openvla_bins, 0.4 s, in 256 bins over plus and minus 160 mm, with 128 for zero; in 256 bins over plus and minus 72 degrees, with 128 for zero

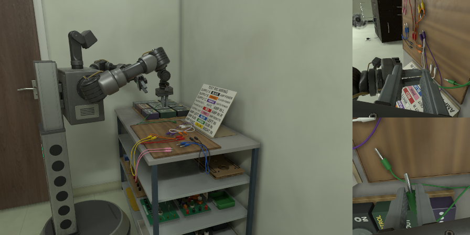R -78 -85 1723, 1 91 41, -89 19 -41, 13. L -213 -195 1760, 45 62 -65, 3 71 70, 28. Base. Camera 501, 0 -97 -26

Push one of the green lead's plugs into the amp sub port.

60 96 109 151 156 142 0 130 130 126 128 128 128 66 128 128 128
